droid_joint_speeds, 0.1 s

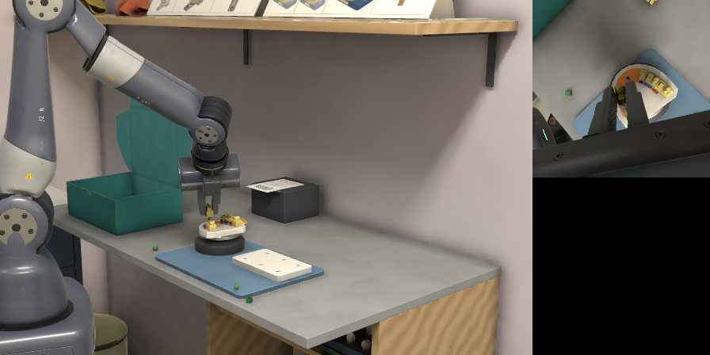R joints 4 15 107 38 60 72, 416 94 94, 10 53 -84, 99 -13 3, 14. Torso joints 478. Camera 72 -1333 480, 30 93 -22, 95 -31 0

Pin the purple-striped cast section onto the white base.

[0.02, 0.05, -0.02, 0.02, 0.04, 0.09, 0.92, 0.000]
